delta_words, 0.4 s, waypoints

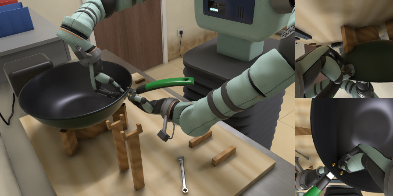R -102 392 620, 86 46 -20, -46 88 7, 0, tips 11 38 103, 18 44 105, 4 44 105. L -82 403 619, -85 -48 22, 18 -65 -73, 0, tips 16 -28 90, 16 -46 92, 6 -37 56. Base. Camera 1397, -4 56 83, 100 7 0

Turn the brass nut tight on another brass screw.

R right 2 down 1 tipaway 0t502504499i499497499m500499499 L left 1 up 1 near 2 tipaway 28 cw 12 tipright 11 open 9t500505500i499495500m500500499 B500500500
